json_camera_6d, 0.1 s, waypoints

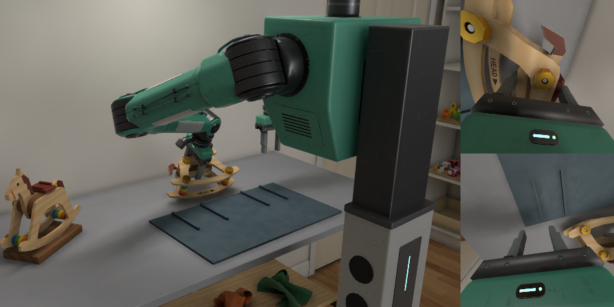R 141 -17 1732, -3 95 31, -82 15 -55, 49. L -132 51 1737, -27 74 62, -50 -65 57, 77. Base. Camera 673, 2 -95 -31
{"right": {"position": [0.141, -0.017, 1.732], "rotation": [0.569, 0.267, -0.778, -0.822, 0.155, -0.548], "gripper": 0.049}, "left": {"position": [-0.132, 0.051, 1.737], "rotation": [-0.822, 0.155, -0.547, -0.501, -0.654, 0.567], "gripper": 0.077}, "base": [0.000, 0.000, 0.000]}

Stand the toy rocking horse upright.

{"right": {"position": [0.141, -0.017, 1.732], "rotation": [0.569, 0.260, -0.780, -0.822, 0.153, -0.548], "gripper": 0.048}, "left": {"position": [-0.126, 0.031, 1.722], "rotation": [-0.826, 0.161, -0.540, -0.376, -0.871, 0.316], "gripper": 0.060}, "base": [0.000, 0.000, 0.000]}
